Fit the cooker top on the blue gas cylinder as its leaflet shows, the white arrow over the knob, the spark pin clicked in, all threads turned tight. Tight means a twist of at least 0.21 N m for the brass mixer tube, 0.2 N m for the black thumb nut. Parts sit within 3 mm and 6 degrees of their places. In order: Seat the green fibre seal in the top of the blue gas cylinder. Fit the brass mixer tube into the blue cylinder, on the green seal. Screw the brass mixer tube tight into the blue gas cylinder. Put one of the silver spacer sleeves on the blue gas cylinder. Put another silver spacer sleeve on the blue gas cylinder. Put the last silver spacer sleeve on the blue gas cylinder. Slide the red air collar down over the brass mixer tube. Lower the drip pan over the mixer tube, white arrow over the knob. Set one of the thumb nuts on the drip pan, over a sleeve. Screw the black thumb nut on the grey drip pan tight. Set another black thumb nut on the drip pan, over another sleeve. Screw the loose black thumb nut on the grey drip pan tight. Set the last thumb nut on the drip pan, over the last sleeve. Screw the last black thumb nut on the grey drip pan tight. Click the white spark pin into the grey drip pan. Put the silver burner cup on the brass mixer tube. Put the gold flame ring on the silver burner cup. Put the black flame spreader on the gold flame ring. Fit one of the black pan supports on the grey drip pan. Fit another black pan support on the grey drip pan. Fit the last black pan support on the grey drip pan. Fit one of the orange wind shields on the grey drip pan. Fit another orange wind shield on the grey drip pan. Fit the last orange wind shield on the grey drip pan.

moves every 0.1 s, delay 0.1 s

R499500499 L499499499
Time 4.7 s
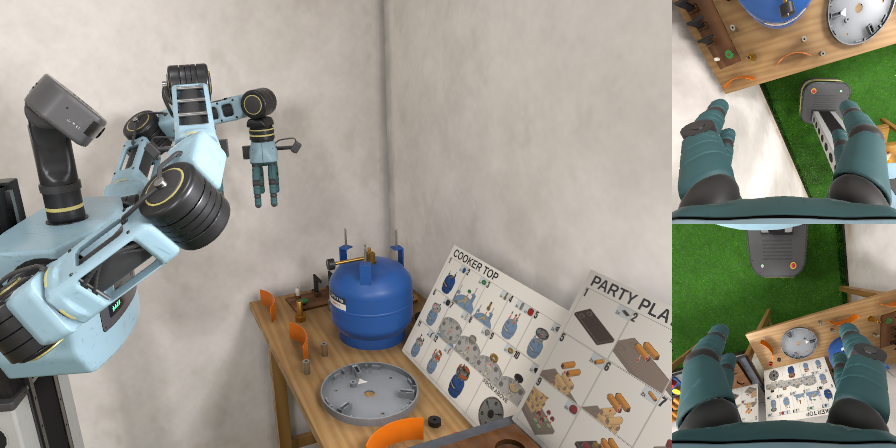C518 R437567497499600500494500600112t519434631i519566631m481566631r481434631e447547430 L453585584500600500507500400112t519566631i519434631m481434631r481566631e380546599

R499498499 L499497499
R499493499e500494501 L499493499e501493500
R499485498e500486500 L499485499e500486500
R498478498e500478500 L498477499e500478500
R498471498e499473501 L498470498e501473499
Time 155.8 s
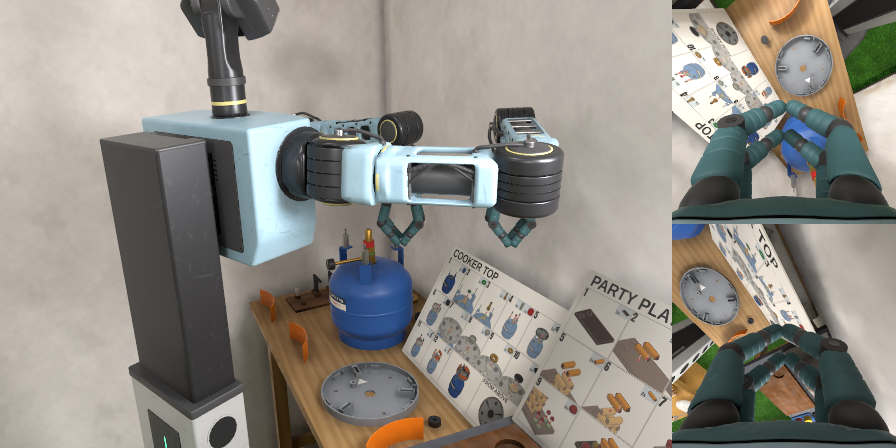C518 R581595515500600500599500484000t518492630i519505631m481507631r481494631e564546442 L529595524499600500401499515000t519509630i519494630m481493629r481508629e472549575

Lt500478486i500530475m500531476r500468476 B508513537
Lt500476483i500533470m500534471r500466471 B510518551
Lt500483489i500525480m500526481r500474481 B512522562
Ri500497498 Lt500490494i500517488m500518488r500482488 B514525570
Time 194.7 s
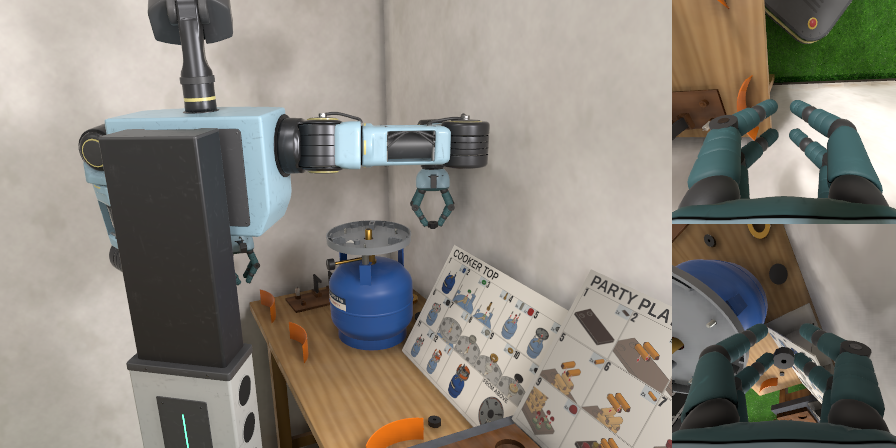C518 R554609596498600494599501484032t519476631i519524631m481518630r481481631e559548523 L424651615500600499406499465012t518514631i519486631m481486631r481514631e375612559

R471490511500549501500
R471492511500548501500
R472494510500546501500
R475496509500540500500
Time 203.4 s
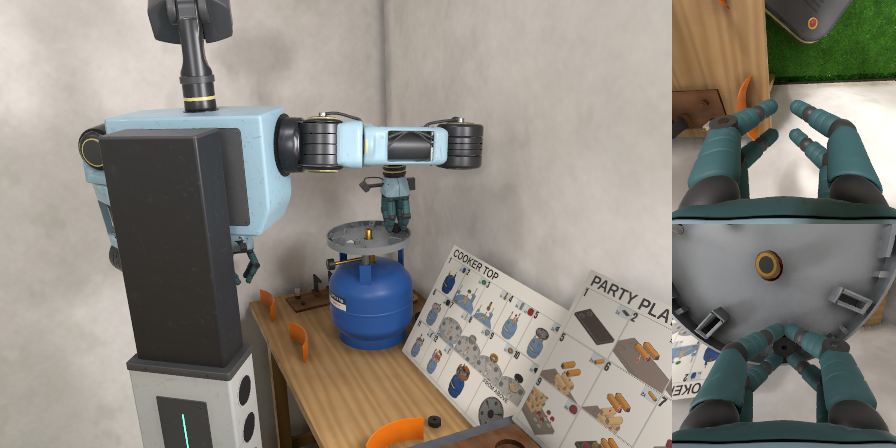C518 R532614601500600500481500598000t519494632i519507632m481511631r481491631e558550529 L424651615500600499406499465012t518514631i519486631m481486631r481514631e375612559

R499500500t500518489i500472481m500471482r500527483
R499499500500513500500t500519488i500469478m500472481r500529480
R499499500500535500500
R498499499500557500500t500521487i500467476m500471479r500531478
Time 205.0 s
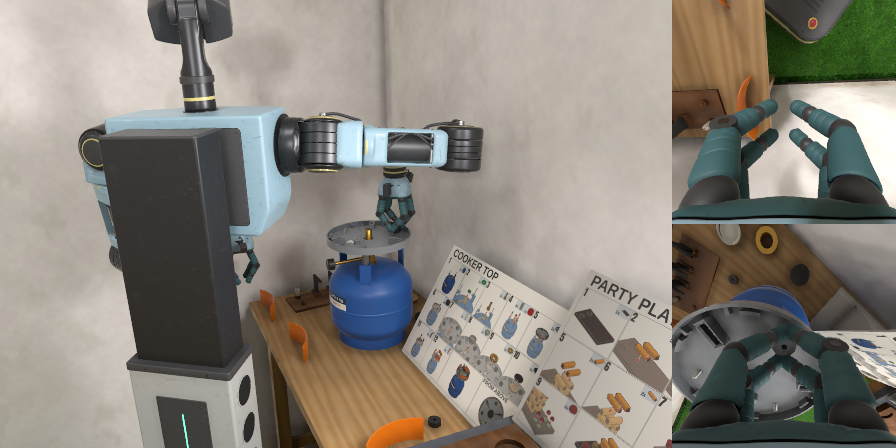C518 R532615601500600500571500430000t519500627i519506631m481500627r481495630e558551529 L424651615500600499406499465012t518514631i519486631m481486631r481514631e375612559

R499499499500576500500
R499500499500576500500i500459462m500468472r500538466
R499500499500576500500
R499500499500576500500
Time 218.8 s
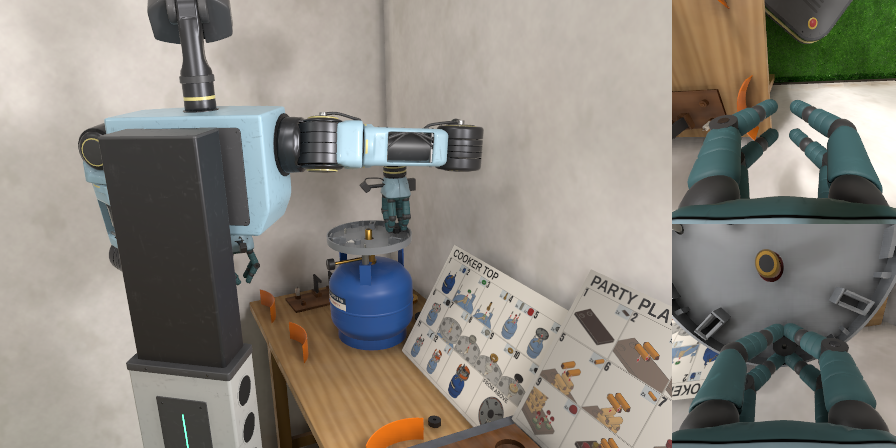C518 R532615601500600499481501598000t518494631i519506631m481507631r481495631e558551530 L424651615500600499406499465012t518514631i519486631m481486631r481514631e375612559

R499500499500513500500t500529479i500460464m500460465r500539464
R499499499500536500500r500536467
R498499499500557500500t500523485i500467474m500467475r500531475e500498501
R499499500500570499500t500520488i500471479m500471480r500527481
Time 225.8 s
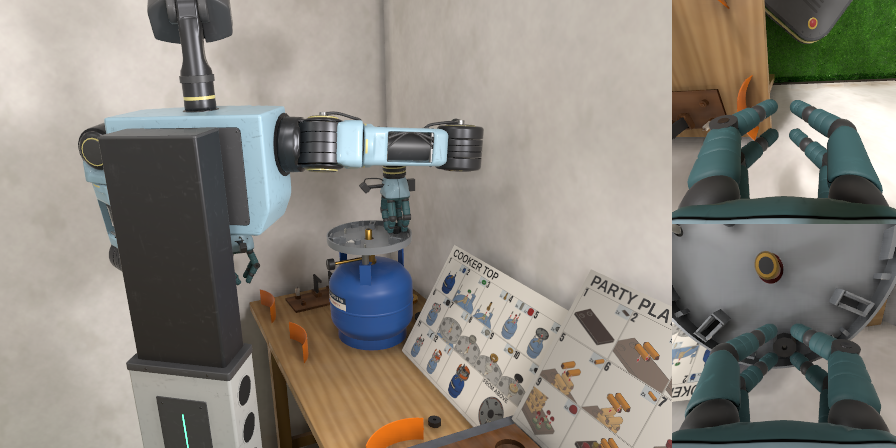C518 R532615601500600500481500598013t519486631i519515631m481515631r481485631e558551529 L424651615500600499406499465012t518514631i519486631m481486631r481514631e375611559

hold
Rt500504500i500496500m500495500r500505500
R499499500
Rt500504500i500496500m500495500r500505500
Rt500505500i500496500m500495500r500505500
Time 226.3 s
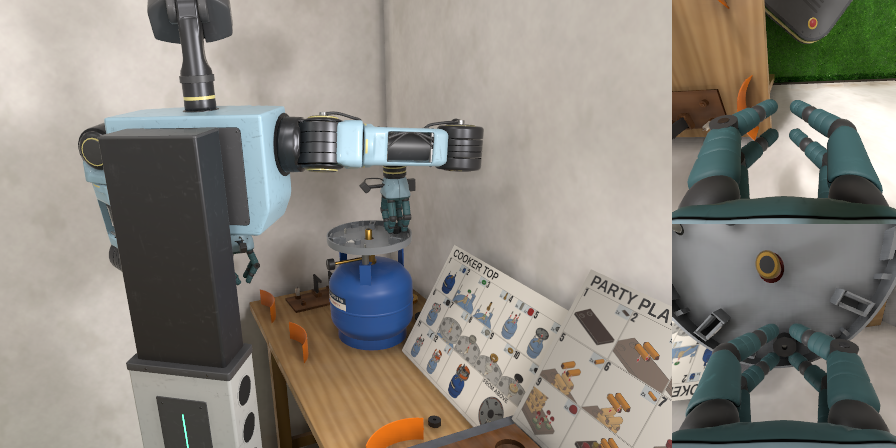C518 R532615601500600500480500598007t519489631i519512631m481511631r481489631e558551529 L424651615500600499406499465012t518514631i519486631m481486631r481514631e375611559

Ri500496500m500495500r500506500
Rt500505500i500496500m500495500r500506500
Rt500504500i500496500m500499499
Rt500501500i500499500m500497499r500503499
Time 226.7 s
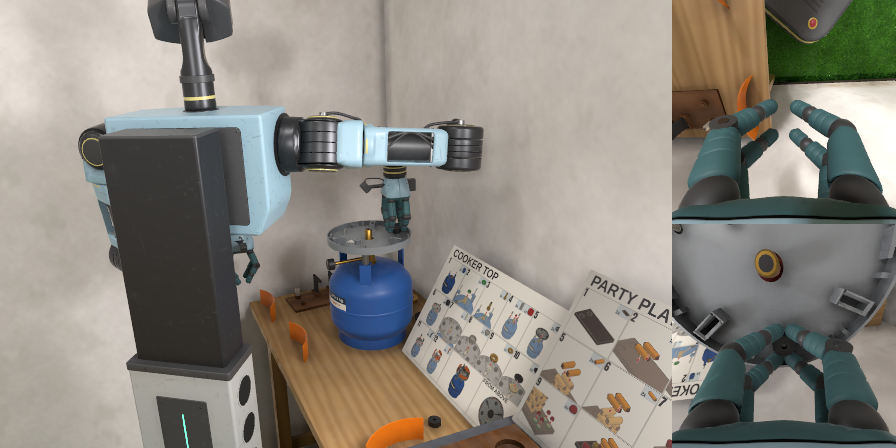C518 R532615601500600500480500598000t519494631i519508631m481508632r481493632e558551529 L424651615500600499406499465012t518514631i519486631m481486631r481514631e375611559

Rt500511494i500482491m500480489r500520489
R499500500t500522485i500467476m500465475r500534474
R499500500500513500500t500529478i500460464m500458462r500541462
R499499499500536500500m500459463
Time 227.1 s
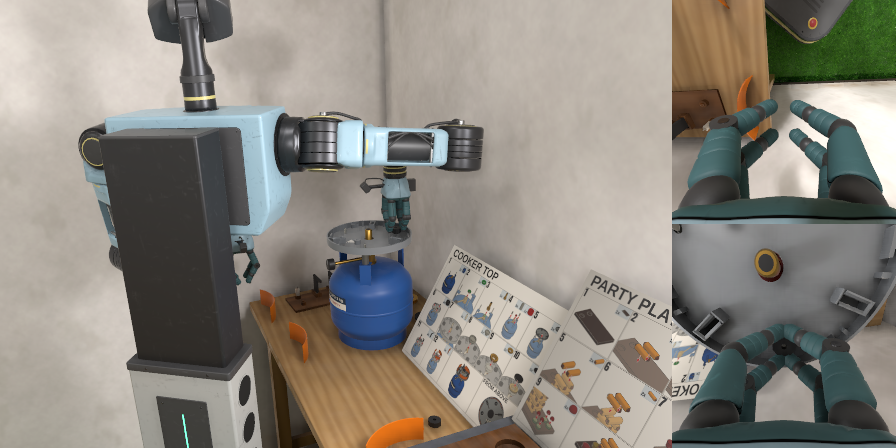C518 R532615601500600500481500598000t519496630i519505630m481504630r481498630e558551529 L425651615500600499406499465012t518514631i519486631m481486631r481514631e375611559

R498499499500557500500t500523485i500466473m500465472r500533473
R498499499500570500500t499518489i500472480m500469478r500529479
R498499499500574500500t499521486i500468475m500466473r500532474
R498499499500576500500t499524484i500465471m500462469r500535470e500499501
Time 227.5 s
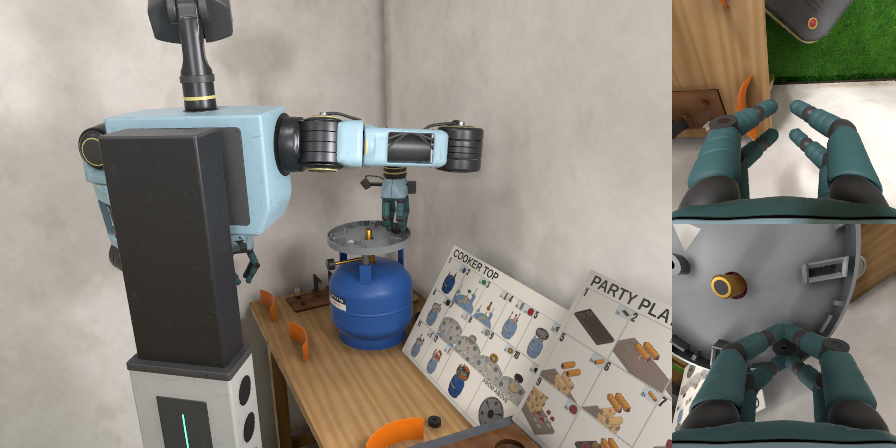C518 R532615601499600500550501586000t519496629i519505630m481505630r481498629e558552529 L424651615500600499406499465012t518514631i519486631m481486631r481514631e375611559

R499499500500576500500t499527481i500462466m500460464r500538465
R499499500500576500500
R499499500500575500500
R499499499500575500500
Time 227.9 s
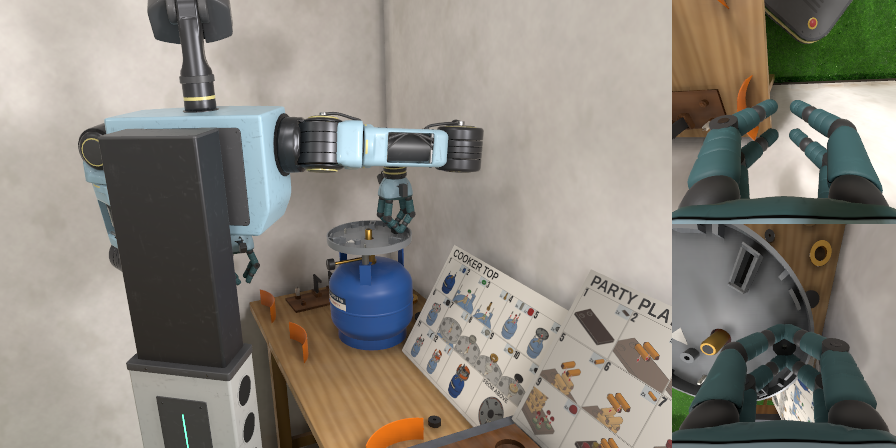C518 R532615601499600500598501518000t519497629i519504630m481505631r481499629e558552529 L424651614500600499406499465012t518514631i519486631m481486631r481514631e375612559

R499499499500576499500i500462466m500459463
R499499499500576499500r500536466
R499499499500576500500e500499501
R499499499501576500500
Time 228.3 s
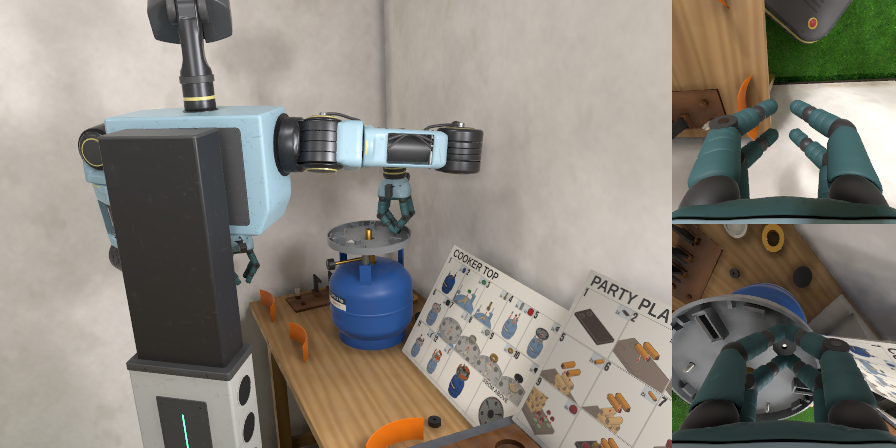C518 R532615601500600500584500446000t519496629i519505630m481506631r481499629e558552529 L424651615500600499406499465012t518514631i519486631m481486631r481514631e375612559

R499499499501576500500i500461465
R499499499500576500500
R499499499500575500500m500458462r500535468
R499499499500575500500
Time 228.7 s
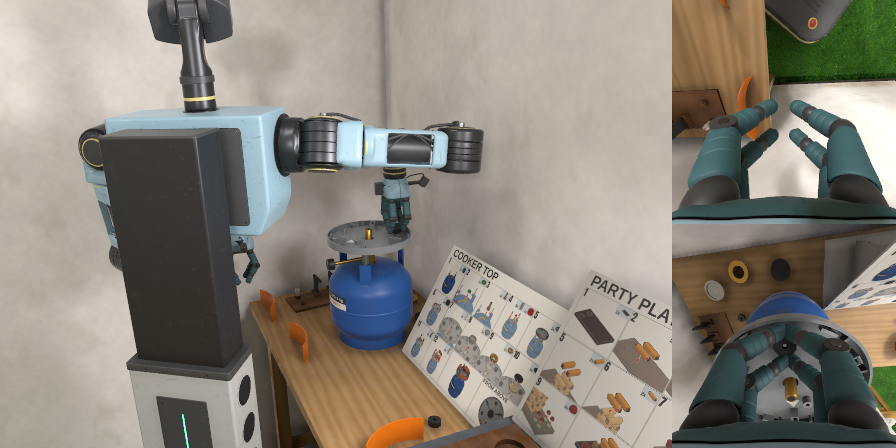C518 R532615601500600500503500400000t519496629i519505630m481507632r481501628e558553529 L424651615500600499406499465012t518514631i519486631m481486631r481514631e375612559

R499499498500575500500m500457461
R498499498500576500500e500499501
R498499498500576500500
R498499499500576500500m500456460
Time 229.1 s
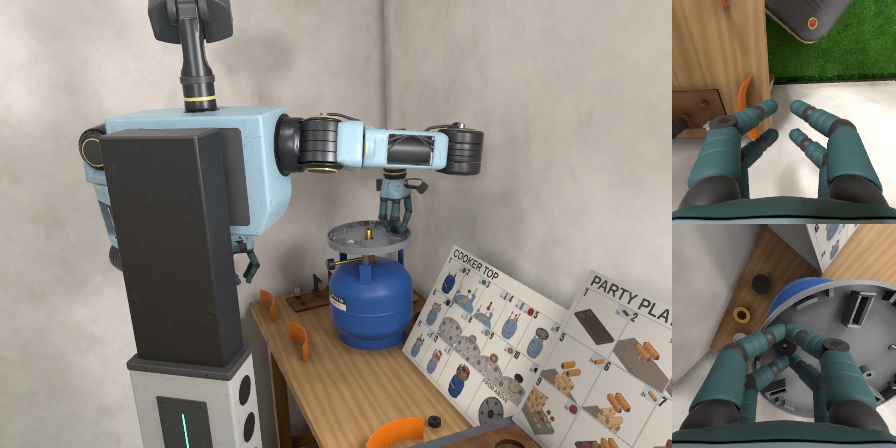C518 R532615601500600500427500432000t519496629i519505630m481507632r481502627e558553529 L425651615500600499406499465012t518514631i519486631m481486631r481514631e375612559

R498499499500576500500
R498499499500576500500r500533469
R498499499500576500500
R498499499500575500500
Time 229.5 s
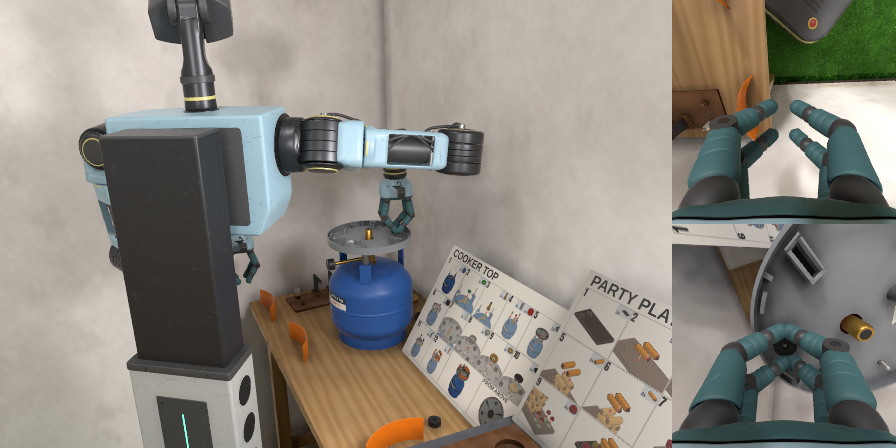C518 R533615601500600500400500501000t519496629i519505630m481508632r481502627e558553529 L425651614500600499406499465012t518514631i519486631m481486631r481514631e375612558

R497499499500562500500
R497499500500540500500
R498499500m500455459
R498499500
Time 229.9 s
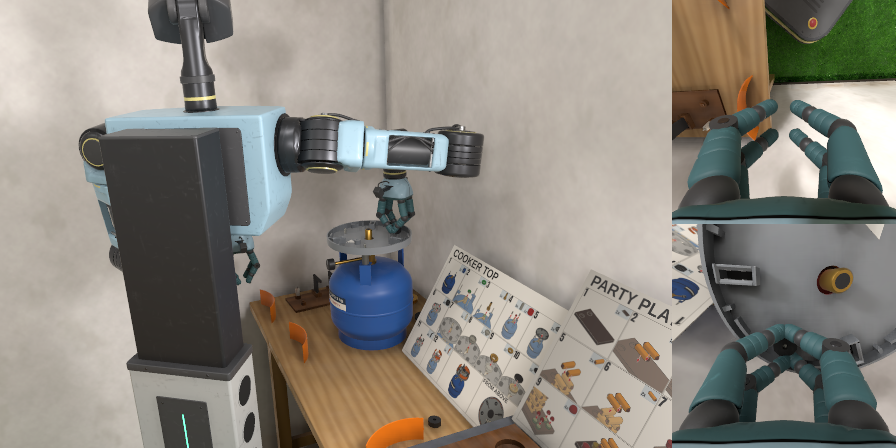C518 R532616601500600499422501562000t519496629i519505630m481507632r481502627e558554529 L425651615500600499406499465012t518514631i519486631m481486631r481514631e375612559

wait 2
R498498500t500526481i500462466m500457461r500532470
R498497500t500519488i500470477m500465473r500523482
R497494500t499503497i500490493m500486490r500502497
R496492499501495500500t499491502i500507501m500504498r500485504
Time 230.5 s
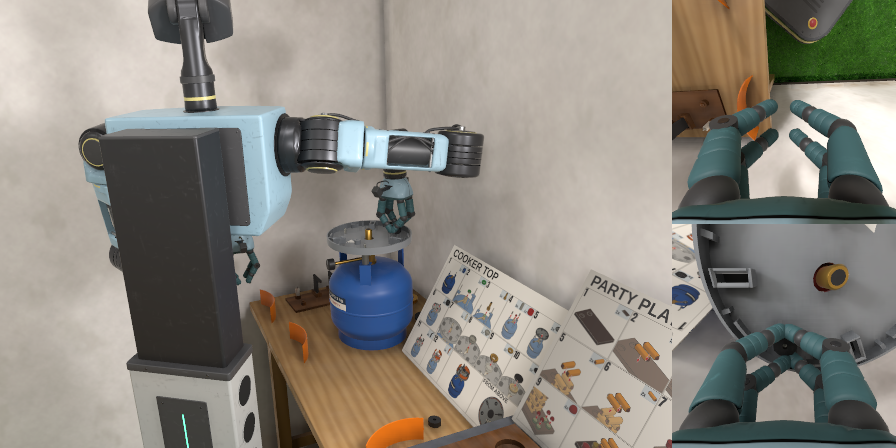C518 R532615601500600499422501563000t519495629i519505630m481508632r481502626e558554529 L425651615500600499406499465012t518514631i519486631m481486631r481514631e375612559

R497490499501475500500t499490502i500509501m500507499r500483505e501494499
R499490499500452500500e501493500
R501493500500434500500
R500496500500427500500
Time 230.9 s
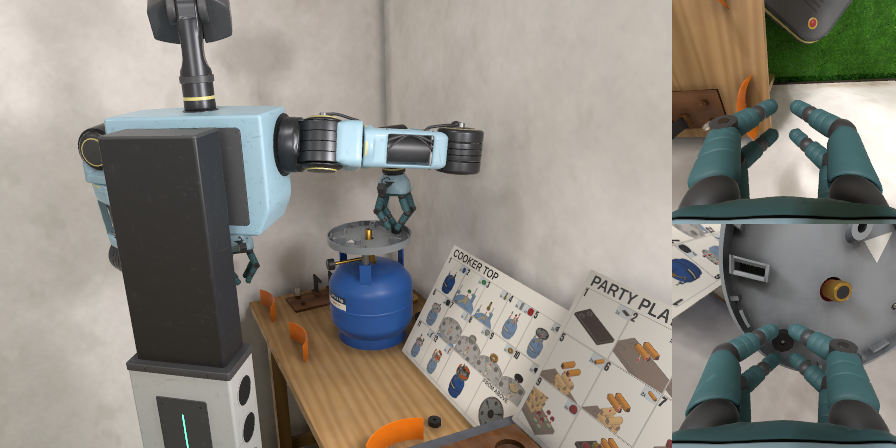C518 R532612601500600500403500526011t518486631i519514631m481514631r481486631e558552529 L424651614500600499406499465012t518514631i519486631m481486631r481514631e375612559

R500498500500425500500
R499499499500424499500
R499499499500424499500
R499499499500423499500
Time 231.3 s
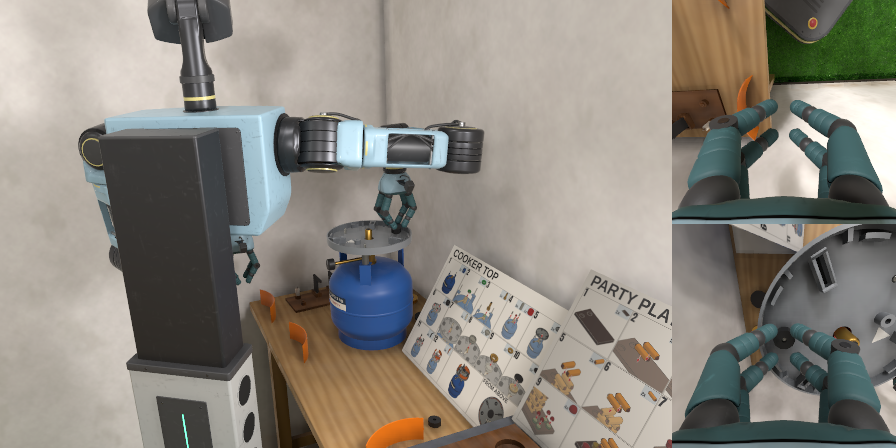C518 R532612601500600500412500453013t518486631i519514631m481515631r481485631e558552529 L424651615500600499406499465012t518514631i519486631m481486631r481514631e375612559

R499499499500423500500
R499499499500423500500
R498499499500424500500e500497502
R498499499500424499500
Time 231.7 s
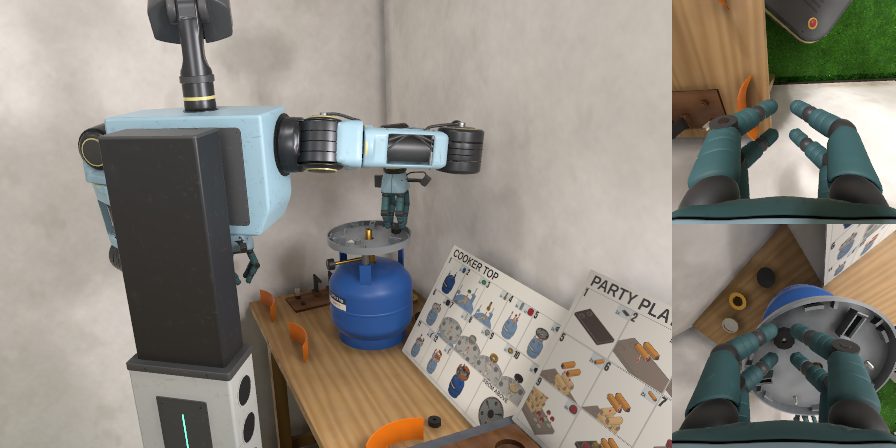C518 R532612601500600500479500402013t518486631i519514631m481515631r481485631e558552529 L424651615500600499406499465012t518514631i519486631m481486631r481514631e375612559

R498500499500424499500
R499501499500424500500
R499504499500424500500
R499506500500424500500
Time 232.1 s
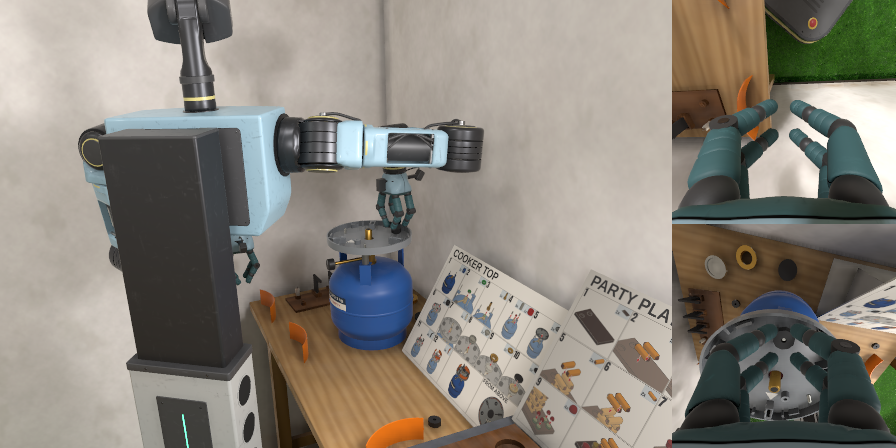C518 R532612601500600500569500428013t518486631i519514631m481515631r481485631e558552529 L424651615500600499406499465012t518514631i519486631m481486631r481514631e375612559

R499507499500423500500
R499507499500427500500
R499504499500447500500
R499502500i500501501
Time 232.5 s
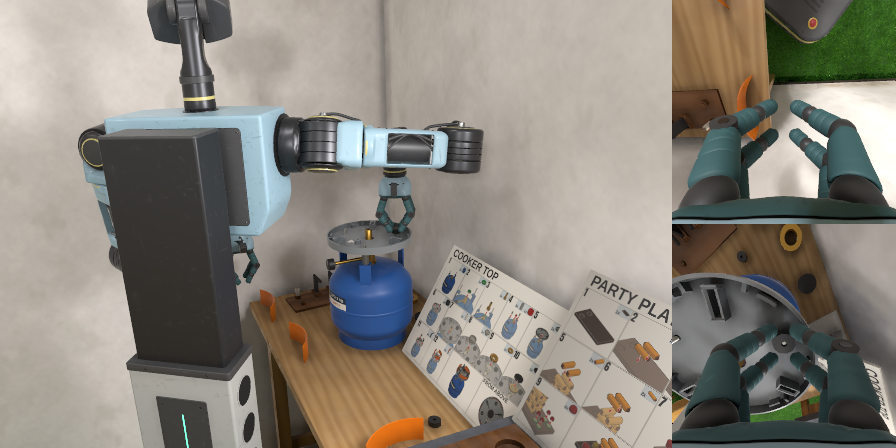C518 R532615601500600500600500493012t518486631i519514631m481515631r481485631e558552529 L424651615500600499406499465012t518514631i519486631m481486631r481514631e375612559

hold
hold
hold
hold
Rt500505500i500494500m500495500r500506500
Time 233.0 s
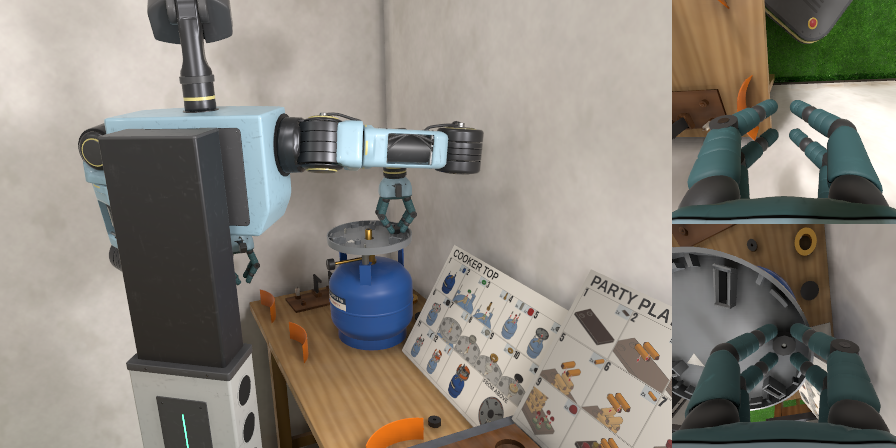C518 R532615601500600500600500509013t518486631i519515631m481515631r481485631e558552529 L424651615500600499406499465012t518514631i519486631m481486631r481514631e375612559

R499500499
Rt500505500i500494500r500506500
Rt500505500i500494500m500495500r500506500
Rt500505500i500494500m500495500r500506500
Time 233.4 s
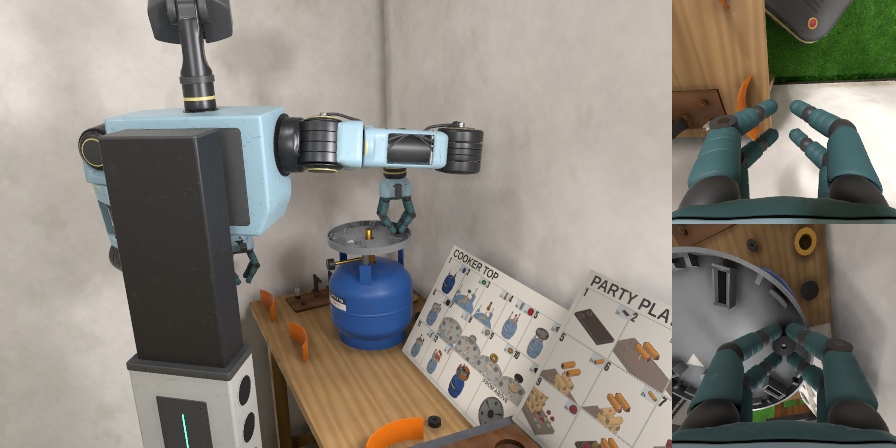C518 R532615601500600500600500509002t518491631i519509632m481510631r481491632e558552529 L424651615500600499406499465012t518514631i519486631m481486631r481514631e375612559

Rt500503500m500495500
Rt500506498i500490496m500492497r500509496
Rt500517490i500474483m500475485r500526483
Rt500523485i500466474m500468476r500533475
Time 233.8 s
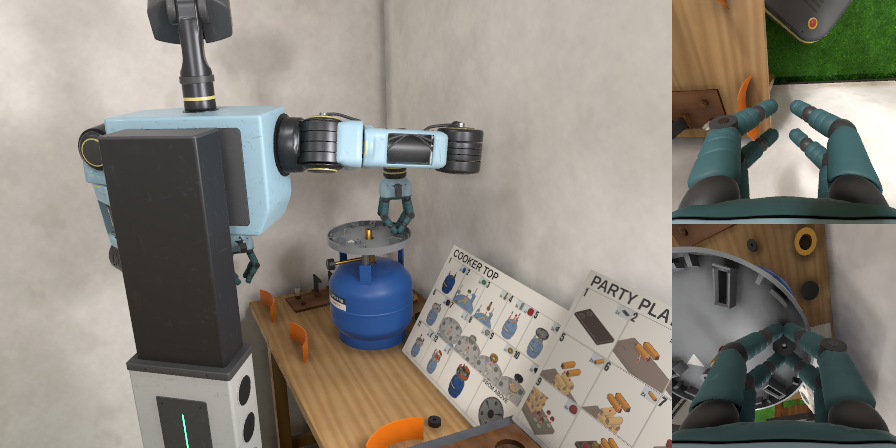C518 R532615601500600500600500509000t518493632i519506632m481507631r481495632e558552529 L424651615500600499406499465012t518514631i519486631m481486631r481514631e375612559

Ri500468476
Ri500468476m500469477
R499499499t500522487m500469478r500531477
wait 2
R499500499500512500500
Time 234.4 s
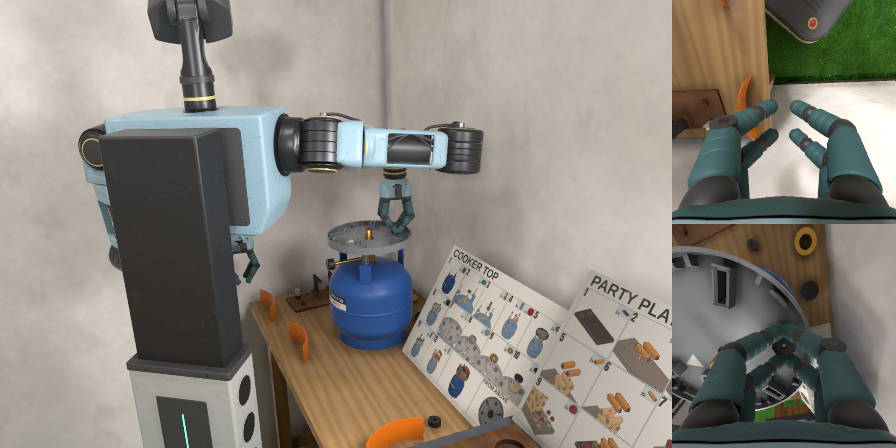C518 R532615601500600500600500509000t519495630i519504631m481506630r481496630e558553529 L424651615500600499406499465012t518514631i519486631m481486631r481514631e375612559

R499500499500534500500e500497502
R499500499500555500500
R499499499501567500500
R499499499501571500500t499523485i500466473m500467474r500533474
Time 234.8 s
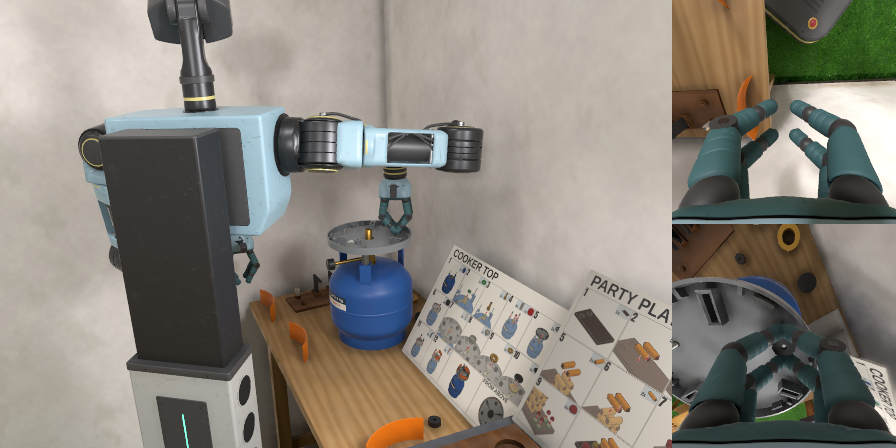C518 R532616601499600500592501461000t519495630i519503630m481505630r481498630e558552529 L424651615500600499406499465012t518514631i519486631m481486631r481514631e375612559

R499499499500572500500t499526482i500463468m500463470r500536469
R499499499500572500500t500529480i500460463m500461465r500538465
R499499499500573500500
R499500499500573500500
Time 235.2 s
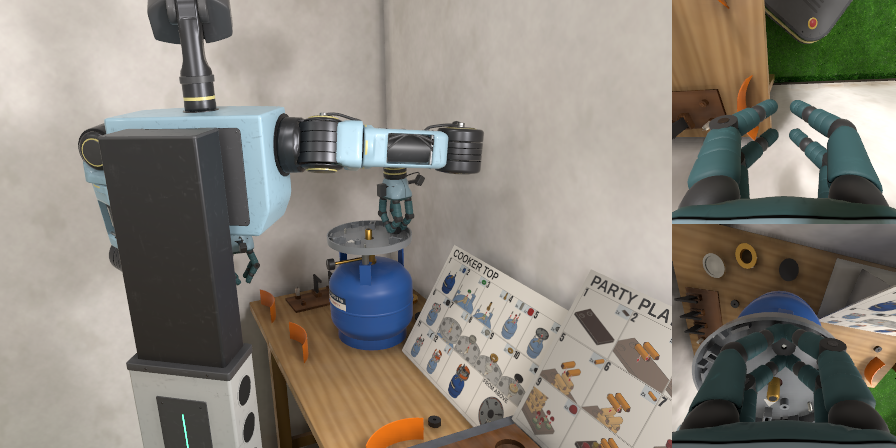C518 R532616601500600500534501406000t519496630i519503630m481505630r481498630e558553529 L424651615500600499406499465012t518514631i519486631m481486631r481514631e375612559

R499500499500573500500t499527480
R499499499500572500500m500461465e500498502
R499499499500572500500
R499499499500572500500t499528480
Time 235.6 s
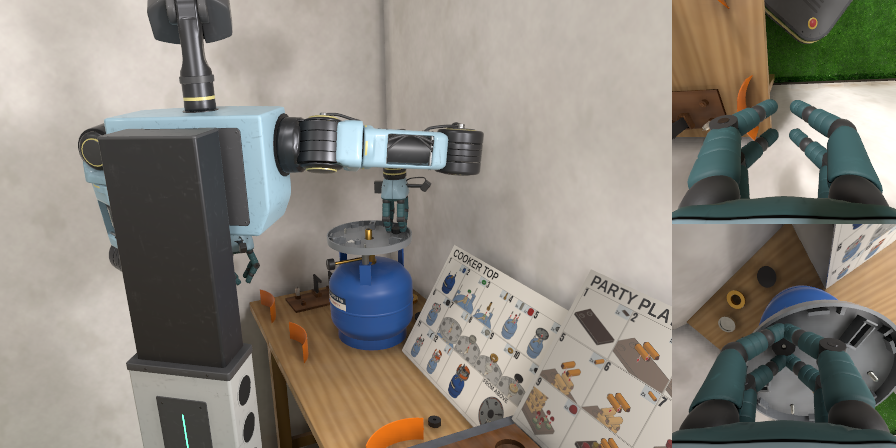C518 R532616601500600500464500407000t519496630i519504631m481505630r481498630e558553529 L424651615500600499406499465012t518514631i519486631m481486631r481514631e375612559

R499500499500573500500
R499500499500573500500i500459462
R499500499500573500500
R499500499500572500500m500460464
